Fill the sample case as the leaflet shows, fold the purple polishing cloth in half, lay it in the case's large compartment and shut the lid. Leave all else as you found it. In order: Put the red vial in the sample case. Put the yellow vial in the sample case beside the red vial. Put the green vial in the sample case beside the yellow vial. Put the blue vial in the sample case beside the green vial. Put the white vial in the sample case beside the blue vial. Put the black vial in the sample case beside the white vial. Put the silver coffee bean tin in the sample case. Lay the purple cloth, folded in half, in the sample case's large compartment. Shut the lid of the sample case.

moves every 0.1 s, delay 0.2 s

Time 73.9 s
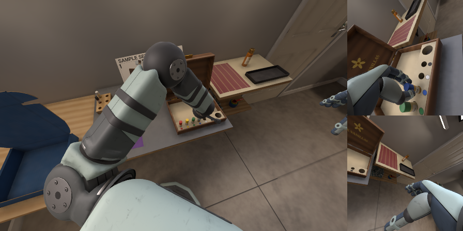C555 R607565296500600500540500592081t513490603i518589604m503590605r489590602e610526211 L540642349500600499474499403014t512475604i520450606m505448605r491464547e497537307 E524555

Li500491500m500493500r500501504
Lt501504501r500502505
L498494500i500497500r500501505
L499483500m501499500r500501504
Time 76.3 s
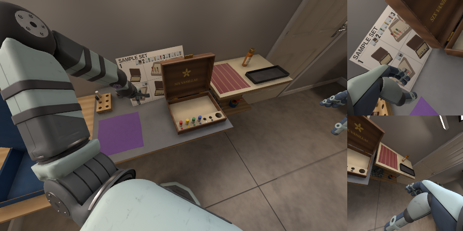C555 R607565296500600500540500592081t513490603i518589604m503590605r489590602e611526211 L448628370500600500513499401028t513481605i520440606m506440605r491466555e431524308 E524555

L450500516501494500500
L450499517501493500500
L450499518500493500500
L450499518500494501500
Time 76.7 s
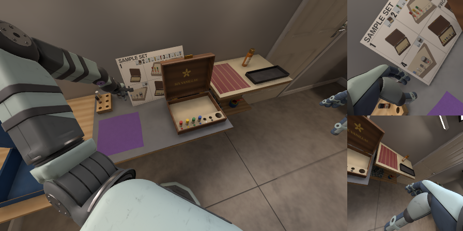C555 R607565296500600500540500592081t513490603i518589604m503590605r489590602e611526211 L428628377501600500522500402028t513481605i520440606m506440605r491466555e424527306 E524555

L450500518500494501500
L450499519501493500500
L450499519501493500500
L450499519500494500500
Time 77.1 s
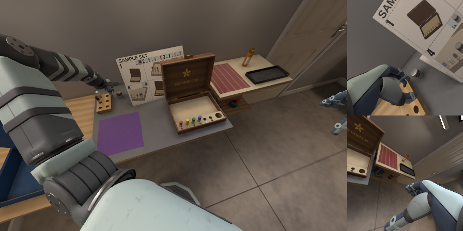C555 R607565296500600500540500592081t513490603i518589604m503590605r489590602e611526211 L406628385500600499531499405028t513481605i520440606m506440605r491466555e418533307 E524555

L451500518500494501500
L452502518501494501500
L459505515501494500500
L474512509
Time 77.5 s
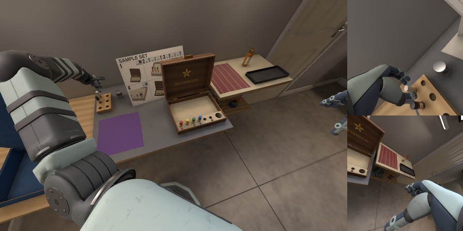C555 R607565296500600500540500592081t513490603i518589604m503590605r489590602e611526211 L384629393500600499540499408028t513481605i520440606m506440605r491466555e414543311 E524555

L488514503501498501500
L497507500
L501500499
hold
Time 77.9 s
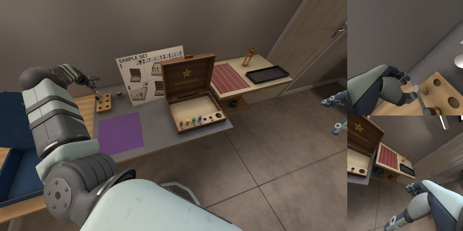C555 R607565296500600500540500592081t513490603i518589604m503590605r489590602e612526210 L374634397500600499544499410028t513481605i520440606m506440605r491466555e413556315 E524555

hold
hold
hold
L501499498
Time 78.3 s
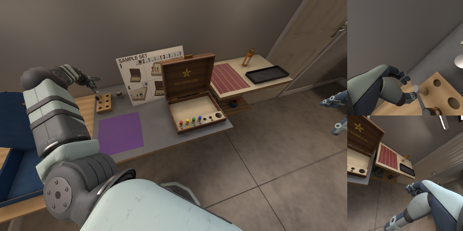C555 R607565296500600500540500592081t513490603i518589604m503590605r489590602e611526211 L374634397500600500544500410028t513481605i520440606m506440605r491466555e413557315 E524555

L502498497
hold
hold
hold
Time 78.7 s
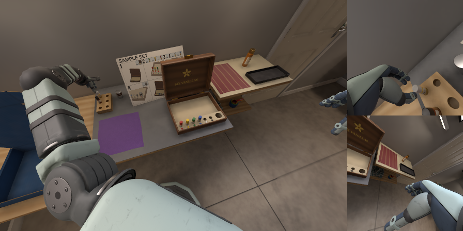C555 R607565296500600500540500592081t513490603i518589604m503590605r489590602e611526211 L375634397500600500544500410028t513481605i520440606m506440605r491466555e413556315 E524555

L502504499
L503509498
L502511498
L501510498t500498500i500503500m500502500
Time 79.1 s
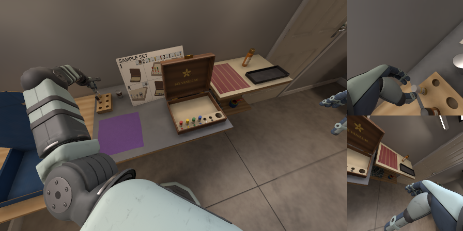C555 R607565296500600500540500592081t513490603i518589604m503590605r489590602e611526211 L375635397500600500544500410028t513481605i520440606m506440605r491466555e413557315 E524555

L500509498t500495500i500506500m500505500
L500507498t500495500i500506500m500505500
L501504499t500495500i500507500m500505500
Lt500496500i500507500m500505500
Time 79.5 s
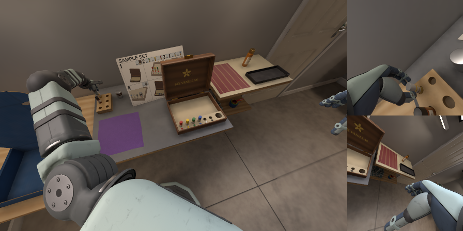C555 R607565296500600500540500592081t513490603i518589604m503590605r489590602e611526211 L375641397500600500544500410022t513478605i520444606m506443605r491466555e413560316 E524555

Lt500495500i500507500m500505500
Lt500500499i500502499m500505500
L500498498m500506500
L500495498t501492498i499506498m499503498
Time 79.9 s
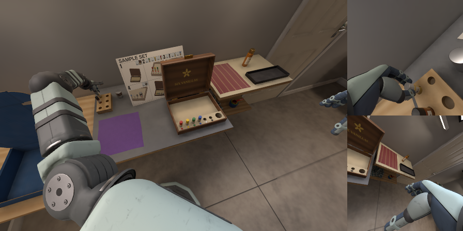C555 R607565296500600500540500592081t513490603i518589604m503590605r489590602e611526211 L375641397500600500544500410013t512475605i521450606m506449606r491466555e413561316 E524555

L501489498t501484496i498508498m499503497r500500498
L502477498i498508498
L503466499m500504498r500500497
L509459496500501500500t502488497i498509497m500506498
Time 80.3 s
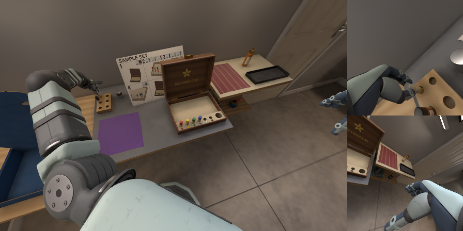C555 R607565296500600500540500592081t513490603i518589604m503590605r489590602e612526211 L375638397500600500544500410011t512474604i520451606m505450605r491466555e414559316 E524555

L518458493500503500500r500500498
L531470488500504500500r500500498
L543485483500505500500e505468485
L549494481499506500500t502487496m500505498r500500498e506472486
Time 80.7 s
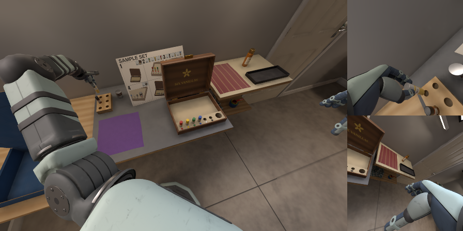C555 R607565296500600500540500592081t513490603i518589604m503590605r489590602e612526211 L383621394500600500541500409011t512474605i520452606m505450605r491466551e415542311 E524555

L551497480499507500500
L551499481500507500500r500499498
L550499481500506500500
L550499481500506499500
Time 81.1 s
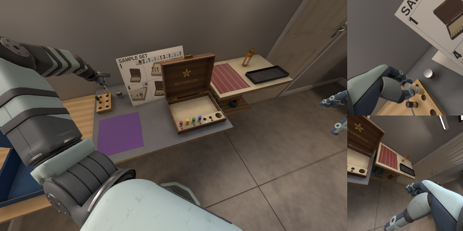C555 R607565296500600500540500592081t513490603i518589604m503590605r489590602e611526211 L405620387500600500532500405011t512474605i520452606m505450605r491466549e418531305 E524555

L550499481500507499500r500499498
L550499481500507500500
L549499481500506500500
L549499482499506500500
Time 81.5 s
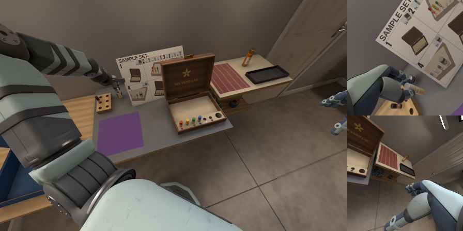C555 R607565296500600500540500592081t513490603i518589604m503590605r489590602e611526211 L424620380500600500524500403011t512474605i520452606m505450605r491465548e422525303 E524555

L550499484499506500500e520493503
L550499484500506500500e521494504
L550499484500506499500
L549499485500507499500
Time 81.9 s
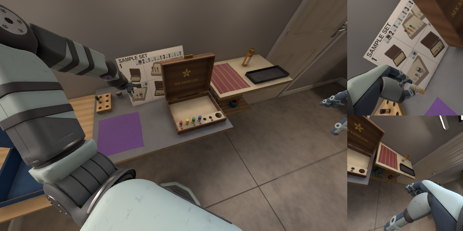C555 R607565296500600500540500591081t513490603i518589604m503590605r489590602e611526211 L446620373499600500515500401011t512474605i520452606m505450605r491465547e430520304 E524555

L549499485500507500500
L550499486500506500500
L550499487500506500500
L551500487500507499500
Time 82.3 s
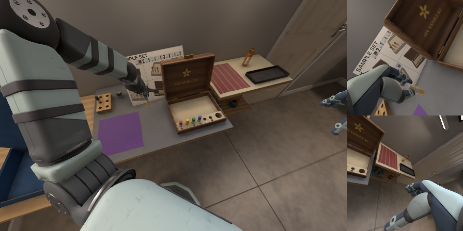C555 R607565296500600500540500592081t513490603i518589604m503590605r489590602e611526211 L468620367500600500505500400011t512474605i520452606m505450605r491465547e442518305 E524555

L550499488500506499500
L550499489500506500500
L550499489500506500500
L550499490500506500500
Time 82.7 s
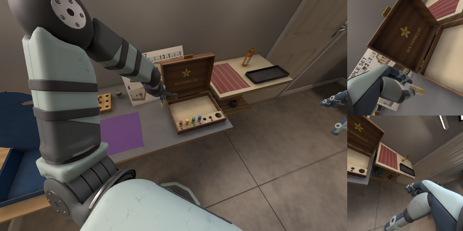C555 R607565296500600500540500591081t513490603i518589604m503590605r489590602e611526211 L493620361500600500494500400011t512474605i520452606m505450605r491465547e461517306 E524555

L550500490500507499500
L550500491500507499500
L550499491500506500500
L550499491500506500500
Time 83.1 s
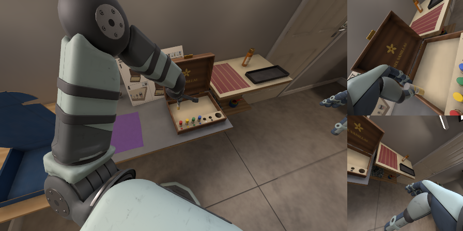C555 R607565296500600500540500592081t513490603i518589604m503590605r489590602e611526211 L513620358500600500486500401011t512474605i520452606m505450605r491465547e472518305 E524555

L550500490500506500500
L550502490500506499500
L547505491501506499500
L534514494501505499500
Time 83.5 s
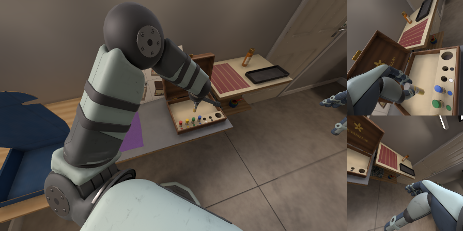C555 R607565296500600500540500591081t513490603i518589604m503590605r489590602e611526211 L536620354500600500477499403011t512474605i520452606m505450605r491465547e486522302 E524555

L521523496500503500500
L509526498e511524512
L502522499e503521515
L499512499e500513510
